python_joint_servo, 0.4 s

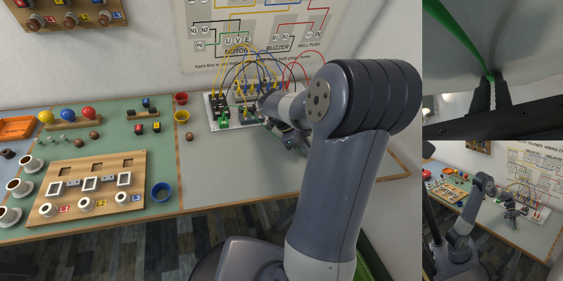R joints -20 39 87 -42 85 -45, 466 -10 15, -12 -76 -64, 99 -16 0, 10. Torso joints 327. Base. Head 20 52. Camera 11 180 545, 58 21 -79, 34 -94 0
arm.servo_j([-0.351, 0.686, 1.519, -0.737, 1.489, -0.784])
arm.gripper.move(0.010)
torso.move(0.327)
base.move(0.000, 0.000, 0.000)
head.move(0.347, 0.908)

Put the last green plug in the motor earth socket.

arm.servo_j([-0.347, 0.654, 1.498, -0.718, 1.516, -0.820])
arm.gripper.move(0.000)
